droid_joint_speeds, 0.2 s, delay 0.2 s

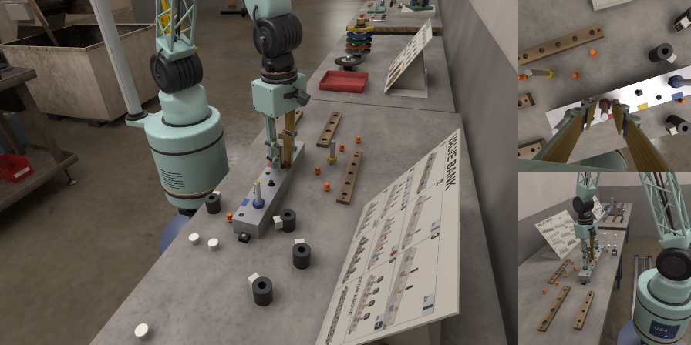R joints 112 22 136 0 22 2, -159 -463 77, 0 0 -100, -90 43 0, 40. Torso joints 37. Base. Camera -866 -736 582, 72 36 -59, 40 -91 -7

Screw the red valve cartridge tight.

[0.01, 0.01, -0.02, 0.02, 0.03, -0.03, 1.00, 0.000, 0.000, 0.000, 0.00]
